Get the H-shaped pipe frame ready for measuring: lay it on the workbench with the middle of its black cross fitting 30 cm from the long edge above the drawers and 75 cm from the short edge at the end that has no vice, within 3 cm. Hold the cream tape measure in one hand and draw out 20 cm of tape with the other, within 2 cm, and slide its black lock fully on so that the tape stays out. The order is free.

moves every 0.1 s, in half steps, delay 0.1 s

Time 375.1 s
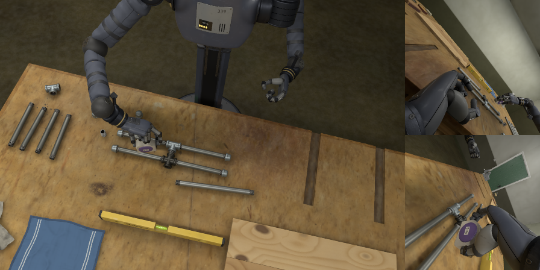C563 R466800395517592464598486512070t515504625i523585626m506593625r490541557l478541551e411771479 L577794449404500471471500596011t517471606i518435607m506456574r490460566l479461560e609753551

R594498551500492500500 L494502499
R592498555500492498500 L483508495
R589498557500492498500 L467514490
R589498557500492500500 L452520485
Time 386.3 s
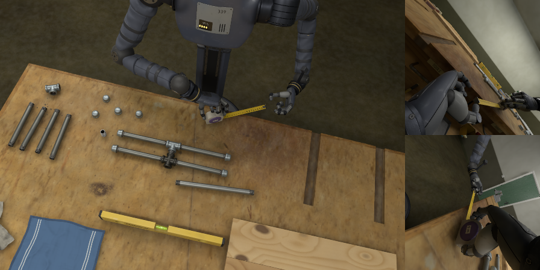C563 R529816436522591464595487528068t515506624i524588625m505591626r490540561l479539555e434790489 L595824454404500471471501596034t515485613i515416617m507457570r490459560l478460555e625763535

R466428472500504500500r500501497l500500498 L513442504t501514504i501492500r500500502e515456521
R441448453500506500500 L509444504t500505501r500500502l500500502e513456521
R425472442500508500500r500501498l500501498 L506454503t499502500e505466517
R418490437500508500500 L504466501r500500502e482488521
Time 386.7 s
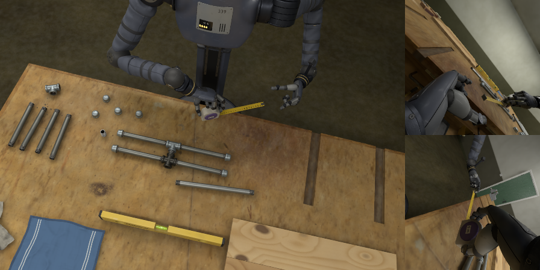C563 R522802430521591464596488525068t515506624i524588625m505590626r490541558l479539553e429787482 L598812455404500471471501596061t516506625i515403626m507457574r490461564l479461559e628753540

R414498436500508500500r500501498 L504482501r500499501e477502516
R414500438500508500500e463474504 L502496502t500501500m500500501r500499501e489504506
R414500438500508500500i499487500r500501499l500501499 Le498502500
R413500440500508500500
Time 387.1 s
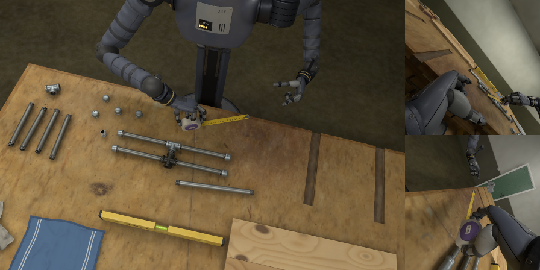C563 R502801416519591463597487519068t515506624i524588625m505590626r490542556l478540552e419780482 L599807455404500471471501596062t515507624i515403626m507457574r490460566l479461560e625751543

R411500441500510500500
R410500445500510500500
R407498449498508502500
R407498449498508502500
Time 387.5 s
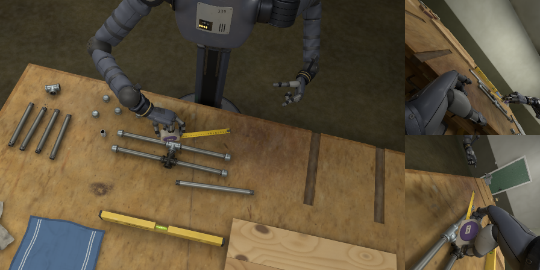C563 R480801402517591462598487512068t515506624i525588626m506590626r490542556l478541551e412773482 L599807455404500471471501596063t515508624i515403626m507457575r490460566l479461560e625751543

R407498451500510500500t502526497m499487497
R405500453500510500500
R404500457500510502500
R404498459500510502500
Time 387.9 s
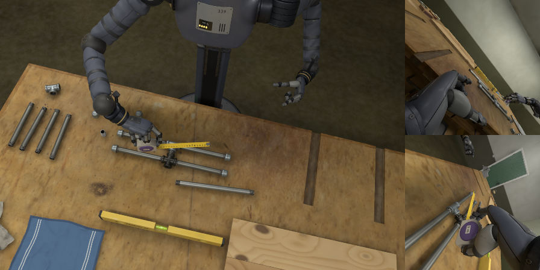C563 R461801392514591460599487506068t515506624i525588626m505590625r490542556l478541551e409769481 L599807455404500471471501596063t515507624i515403626m507457575r490460566l479461560e625751543

R401498462500510500500
R401498464500510500500
R400500466500510502500
R400500470500510502500
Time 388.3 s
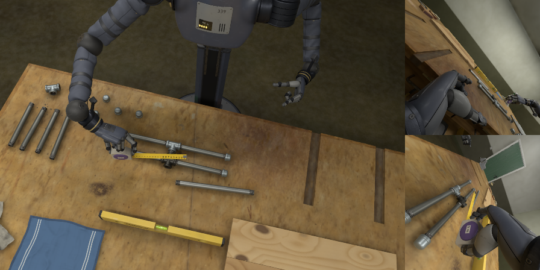C563 R439801384511591460599487499068t516506624i525588626m505591625r490542556l478541551e407766478 L599807455404500471471501596063t515507624i515403626m507457575r490460566l479461560e625751543

R401504474500510500500
R407516477500510500500
R434544484500506502500
R463570491500504502500
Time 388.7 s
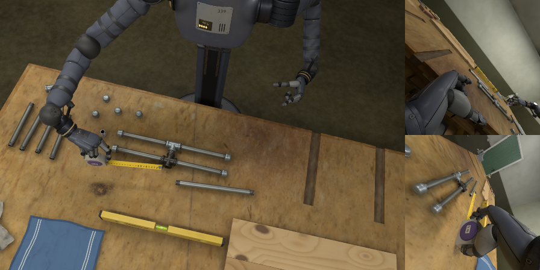C563 R416803378509591459599487491068t516506624i525588626m505591625r490542556l478541551e407762472 L599807455404500471471501596063t515507624i515403626m507457575r490460566l479461560e625751543

R486568498t500525497
R496550501
R500532502
R502520502
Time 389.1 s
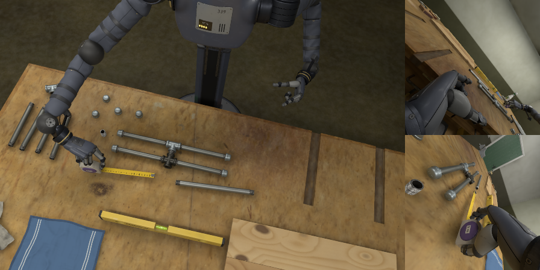C563 R411817377508591459599487490068t516506624i525588626m505591625r490542556l478541551e411764467 L599807455404500471471501596063t515507624i515403626m507457575r490460566l479461560e625751543

R502510500
hold
hold
Rt499519499i500491500m501490499
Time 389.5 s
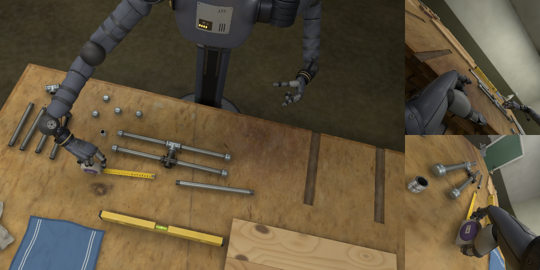C563 R411819377508591458599487490068t516506624i524588626m504590624r490542556l478541551e412764467 L599807456404500471471501596063t515507624i515403626m507457575r490460566l479461560e625751543

Rt499507500i500497500m500497500
Rt500499500i500501500m500501500
R500500498t500498500i500502500m500502500
R500500498500500500500t500497500i500503500m500504500
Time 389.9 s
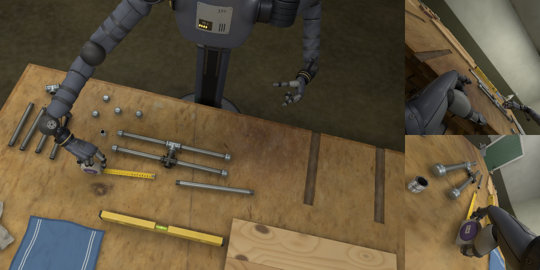C563 R411819377508591459599487490071t516504624i525590626m505591624r490542556l478541551e412764467 L599807456404500471471501596063t515507624i515403626m507457575r490460566l479461560e625751543

R500496498t500496500i500504500m500505500
R500484500t500488500i499512500m501512501r500500503l500500503
R498470500t499489500i499509500m501509501r500499504l500499503
R500454500i499506499m501505500r500500505l501498506
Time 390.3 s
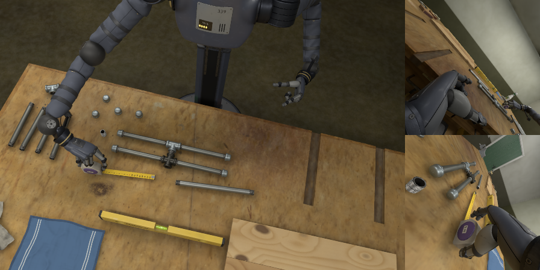C563 R411816377508591458599487490093t516493625i524601626m505602625r490542559l478541553e411764467 L599807455404500471471501596063t515507624i515403626m507457575r490460566l479461560e625751543

R500438500m501500500r500499504
R500432502i500501500r499500503l500500503
R500434500l500500502e478478508
R500448500r500500502l500500502
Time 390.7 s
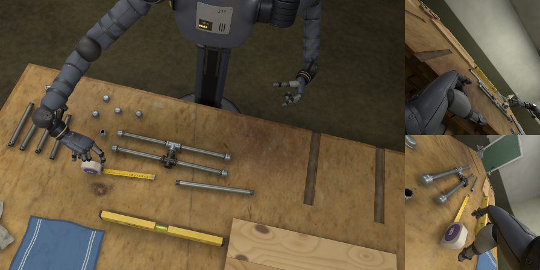C563 R411802377508591458599487489096t515492624i524603625m506602625r490542563l478540558e407760470 L599807455404500471471501596063t515507624i515403626m507457575r490460566l479461560e625752543

R500464500
R500482500
Rr500499501
hold
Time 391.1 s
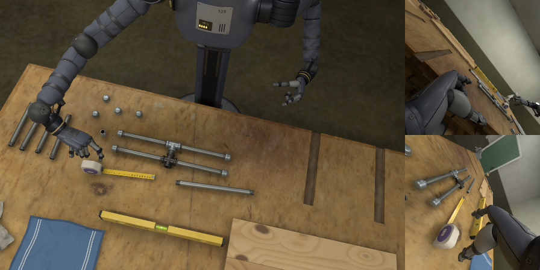C563 R411797377508591458599487490096t515492624i524602626m506602625r490541565l478539559e405758470 L599807455404500471471501596063t515507624i515403626m507457575r490460566l479461560e625751543

Rr500499501
hold
Rr500500501
hold
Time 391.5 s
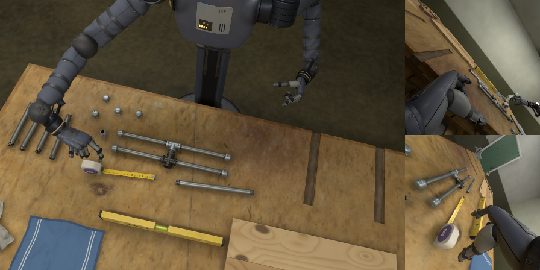C563 R411797377508591458599487490096t515492624i524602626m506602625r490540565l478539559e405758470 L599807455404500471471501596063t515507624i515403626m507457575r490460566l479461560e625751543

hold
hold
hold
hold
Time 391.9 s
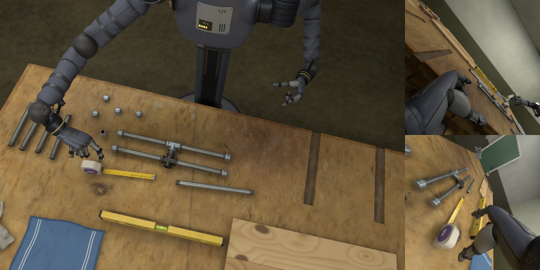C563 R411797377508591458599487490096t515492624i524602626m506602625r490540566l478539559e405758470 L599807455404500471471501596063t515507624i515403626m507457575r490460566l479461560e625751543

done
